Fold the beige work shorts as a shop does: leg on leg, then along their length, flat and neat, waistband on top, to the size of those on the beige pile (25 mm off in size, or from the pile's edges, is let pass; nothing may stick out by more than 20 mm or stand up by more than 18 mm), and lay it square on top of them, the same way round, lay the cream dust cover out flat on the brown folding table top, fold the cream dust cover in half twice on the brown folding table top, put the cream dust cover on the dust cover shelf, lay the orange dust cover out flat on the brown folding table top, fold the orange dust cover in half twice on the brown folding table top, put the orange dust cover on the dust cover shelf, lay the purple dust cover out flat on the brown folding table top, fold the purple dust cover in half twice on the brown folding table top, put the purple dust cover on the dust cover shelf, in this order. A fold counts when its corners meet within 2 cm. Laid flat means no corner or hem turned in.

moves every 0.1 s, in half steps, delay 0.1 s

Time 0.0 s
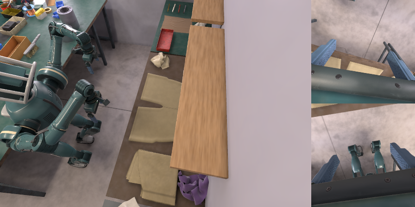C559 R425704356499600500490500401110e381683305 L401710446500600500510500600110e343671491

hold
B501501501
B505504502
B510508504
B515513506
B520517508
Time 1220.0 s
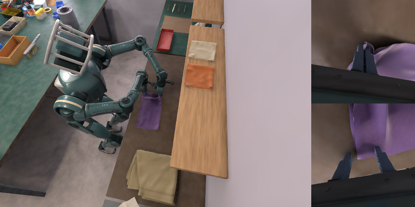C559 R481785445506600494483495402049e458718376 L510781437494600495488495401002e474706501

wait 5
R500504500
R500506500
R502508499
hold
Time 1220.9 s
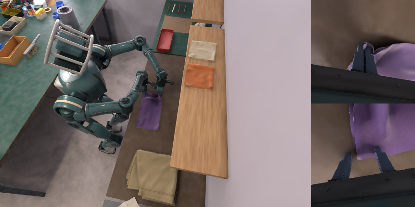C559 R481785445506600495483496402048e458719376 L510780437494600495488495401002e474706501

R502506499
hold
R500506500497500499500
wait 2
R501506497500500500496
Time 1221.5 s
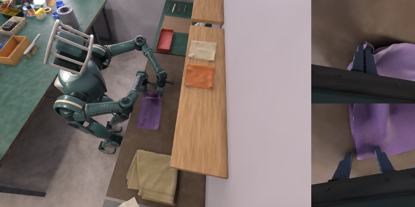C559 R481785445506600494483496402048e458719376 L510781437494600495488495401002e474706501

hold
R500506496498500501496
R499506494
R499506494497500499496
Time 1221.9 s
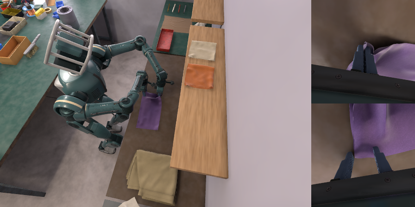C559 R481785445506600495483496402043e458719376 L510781437494600495488495401002e474706501

R499506491
R499506491498500501496
hold
R500506493498500501496
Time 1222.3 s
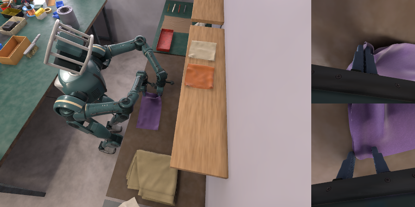C559 R481785444506600495483496402036e458719375 L510781437494600495488495401002e474706501

hold
R499506494497500499496
R500506493
R500506493500500500496
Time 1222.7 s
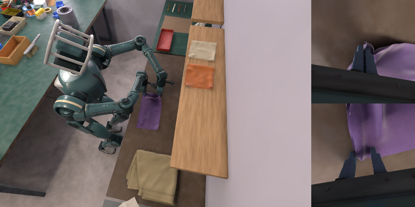C559 R481785444507600494483495402030e458719375 L510781437494600495488495401002e474706501

hold
R500506496498500501497
R499506494
R500506496500500500500
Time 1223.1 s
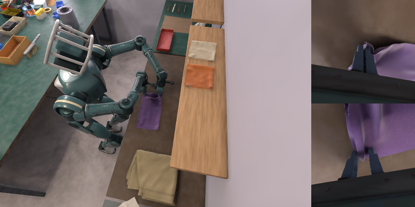C559 R481785443506600494483495402023e459719374 L510781437494600495488495401002e474706501

R500506496
R499506494
hold
R500506496500500500505
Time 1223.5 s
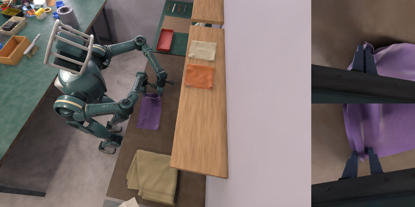C559 R480785442506600494483496402022e459719373 L510781437494600495488495401002e474706501

hold
R501506497498500501497
hold
hold
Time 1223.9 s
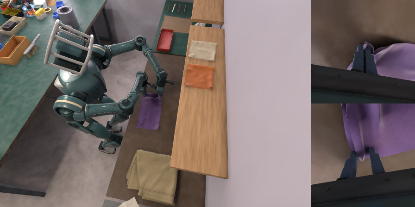C559 R480785442506600494483495402024e459719373 L510780437494600495488495401002e474706501

R502506499500500500496
R501506497
R501506497497500499496
R501506497
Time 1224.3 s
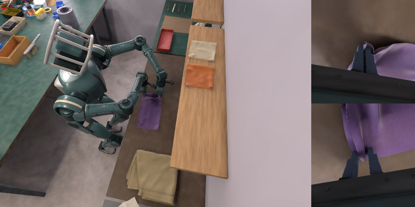C559 R480785442506600494483495402018e459718373 L510780437494600495488495401002e474706501

R501506497497500499496
R500506496496500500500
R500506496496500500496
R500506496497500502500
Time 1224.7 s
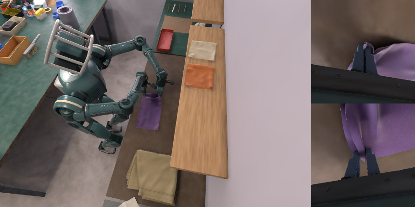C559 R480785442506599491483492402014e458718374 L510781437494600495488495401002e474706501

R499506494497500502496
hold
R499506491496500500500
hold
R499506491
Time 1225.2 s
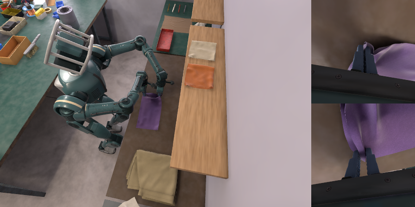C559 R480785441506599490483491402014e458718375 L510781437494600495488495401002e474706501

R499506491
R498506489
hold
R499506491
R499506491
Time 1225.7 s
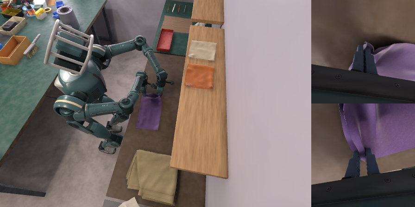C559 R480785441506599490483491402014e459718374 L510781437494600495488495401002e474706501

R498506489
hold
hold
hold
R500504493498500501504
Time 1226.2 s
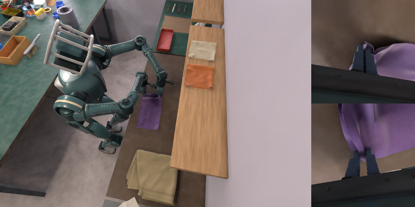C559 R480785440506599490483491402014e459718374 L510781437494600495488495401002e474706501

hold
hold
hold
hold
R500504496
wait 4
R500504496497500499490
hold
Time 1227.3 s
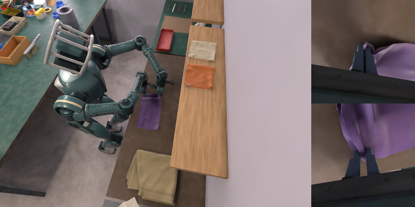C559 R480785440506599490483491402013e459718373 L510781437494600495488495401002e474706501

hold
hold
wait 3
R499504498499500503490
hold
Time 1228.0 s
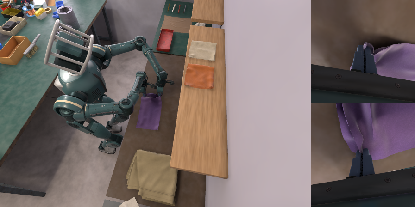C559 R480785439506599489483490402002e459718373 L510781437494600495488495401002e474706501

R499504498500500500500
hold
hold
hold
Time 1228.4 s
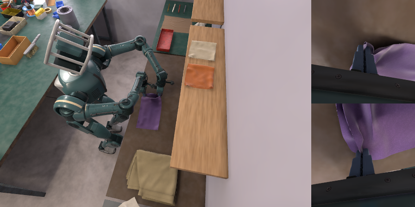C559 R480785439506599489483491402002e459718373 L510781437494600495488495401002e474706501

hold
R500500500 L500500500498502501500
R500496500502502503500 L500500500495504503500
R501490502503502505500 L502500499491504505500
R503486501503500505500 L502500499490504506500
R501488502502500503500 L501500502491504505500
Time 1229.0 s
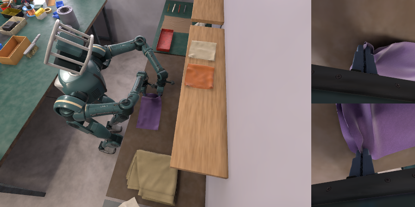C559 R480783440503600491483492402002e459718373 L510780437491599490485489402002e473707502

R501492502 L498500501496504505500
R501496502501500502500
hold
L500500500
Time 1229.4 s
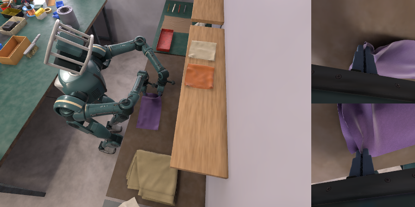C559 R480782440501600492483492402002e459718373 L510780437489599488484487402002e473708503

hold
R500500500500502500540
R502498503502502499540 L500502500498500501500
R504496507503500501538 L503502501495500503500
R507496512 L503502501492500507500
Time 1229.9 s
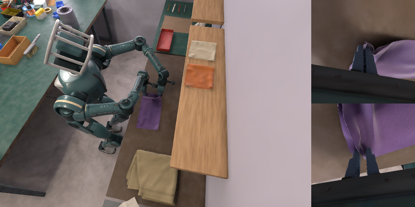C559 R481782441501600493482493402023e459718373 L510781437488598487484485403002e473709503

R508494514503500501500 L504502502491500508500
R506492515503500501500 L502502503492502507500
R505492513503500501500 L501502502494502506500
R506496510 L501502502493500504500
